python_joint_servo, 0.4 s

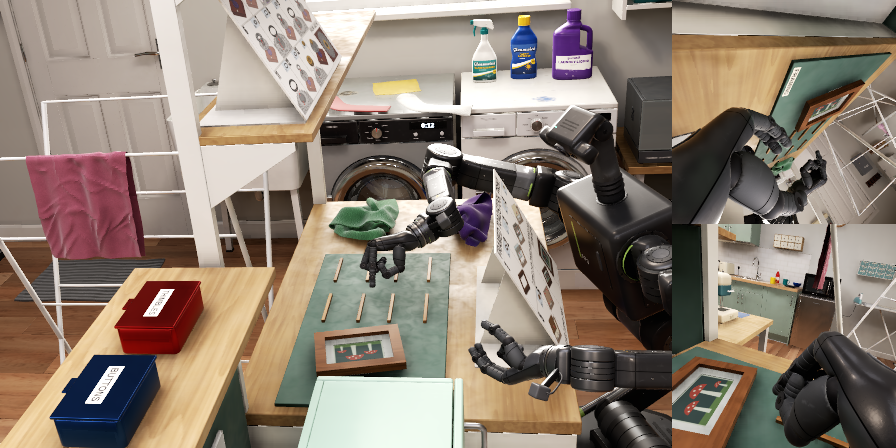R joints 122 23 -95 101 37 -68 115, 663 27 111, 50 42 -76, 87 -27 42, 0, tips 22 44 81, 17 48 125, 6 43 75, -10 40 66, -23 39 60. L joints 90 90 -66 99 -27 56 -68, 530 342 134, 46 -82 33, -18 27 94, 51, tips 15 -12 125, 23 -78 126, 6 -78 126, -10 -40 66, -22 -39 60. Torso joints 116. Base. Camera 956 1496 975, -14 -89 -43, -98 19 -9
right.servo_j([2.132, 0.397, -1.658, 1.757, 0.638, -1.179, 2.006])
right.gripper.move(0.000)
right.move_thumb(0.022, 0.044, 0.081)
right.move_index(0.017, 0.048, 0.125)
right.move_middle(0.006, 0.043, 0.075)
right.move_ring(-0.010, 0.040, 0.066)
right.move_little(-0.023, 0.039, 0.060)
left.servo_j([1.575, 1.573, -1.154, 1.734, -0.464, 0.980, -1.193])
left.gripper.move(0.051)
left.move_thumb(0.015, -0.012, 0.125)
left.move_index(0.023, -0.078, 0.126)
left.move_middle(0.006, -0.078, 0.126)
left.move_ring(-0.010, -0.040, 0.066)
left.move_little(-0.022, -0.039, 0.060)
torso.move(0.116)
base.move(0.000, 0.000, 0.000)

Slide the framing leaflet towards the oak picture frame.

right.servo_j([2.137, 0.397, -1.656, 1.757, 0.641, -1.181, 2.003])
right.move_index(0.017, 0.048, 0.124)
right.move_little(-0.022, 0.038, 0.060)
left.servo_j([1.574, 1.668, -1.164, 1.774, -0.451, 1.126, -1.944])
left.gripper.move(0.040)
left.move_thumb(0.015, -0.018, 0.125)
left.move_index(0.023, -0.072, 0.126)
left.move_middle(0.006, -0.072, 0.126)
left.move_little(-0.021, -0.040, 0.059)
torso.move(0.115)
